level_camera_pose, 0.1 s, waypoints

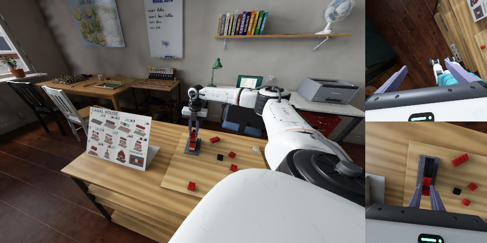R 64 458 565, 0 100 0, 98 0 -22, 25. L -386 103 -96, 0 100 0, 65 0 76, 128. Base. Head -49 33. Camera 597, 0 55 84, 100 0 0
R516614391500600500598500478025 L403526226500600500565500576128 B500500500 E500500

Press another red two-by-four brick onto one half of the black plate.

R516616391500600500598500478000 E501500
